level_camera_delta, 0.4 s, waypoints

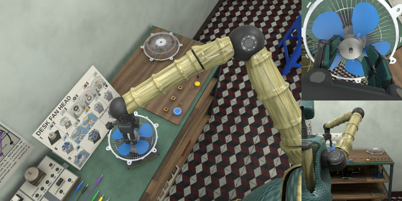R -196 1032 459, 0 100 0, 5 0 100, 63. Base. Camera 1201, -9 85 52, 99 11 0

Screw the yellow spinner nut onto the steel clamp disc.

R531476532500500500479 B500500500
